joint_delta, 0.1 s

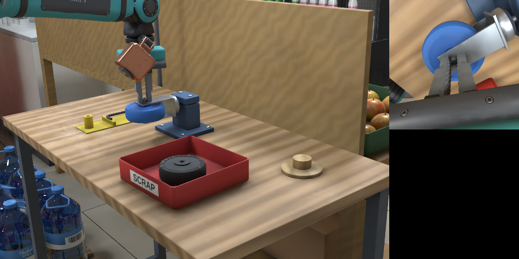R joints -35 -6 107 0 80 122, 493 307 117, 0 0 -100, 100 5 0, 11. Camera 330 -959 481, 21 92 -34, 97 -23 -4

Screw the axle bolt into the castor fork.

R500501500500500850489
